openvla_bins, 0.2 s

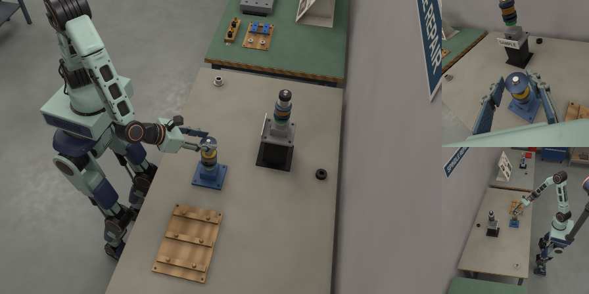R -49 -21 1313, 74 9 67, 44 69 -58, 54. Base. Camera 2061, 0 -64 -77

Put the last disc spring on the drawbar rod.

128 136 136 128 128 128 83 128 128 128
